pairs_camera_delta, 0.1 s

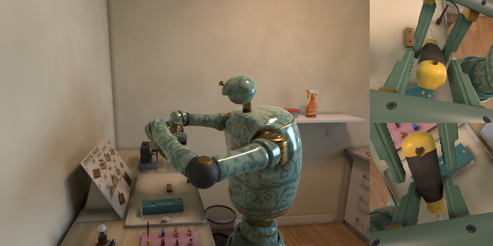R -63 159 1080, -15 88 -45, -97 -4 24, 31. L -68 142 1049, 18 56 81, 98 -6 -18, 46. Base. Camera 605, 0 -98 -20

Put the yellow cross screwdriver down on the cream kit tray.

R: position x=+1 y=-1 z=+0 rotation rx=+0.1 ry=+0.0 rz=+0.1 grip=-6 | L: position x=+0 y=+0 z=+0 rotation rx=+0.1 ry=+0.0 rz=-0.1
